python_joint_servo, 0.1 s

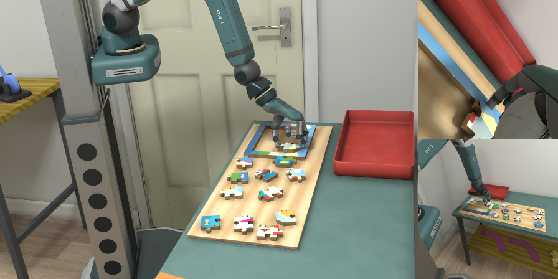R joints 34 51 111 -22 -16, 516 -306 34, -5 -17 -99, 93 -37 2, 34, tips 15 13 124, 15 81 125, 6 44 70. Torso joints 701. Camera 304 -1659 699, -1 91 -42, 99 -4 -10
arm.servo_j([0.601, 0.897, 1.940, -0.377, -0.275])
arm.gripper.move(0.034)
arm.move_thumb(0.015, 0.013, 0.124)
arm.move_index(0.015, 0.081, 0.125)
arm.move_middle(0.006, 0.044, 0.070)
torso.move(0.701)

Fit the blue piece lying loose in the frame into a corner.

arm.servo_j([0.601, 0.895, 1.939, -0.372, -0.276])
arm.move_thumb(0.015, 0.012, 0.124)
arm.move_index(0.016, 0.082, 0.125)
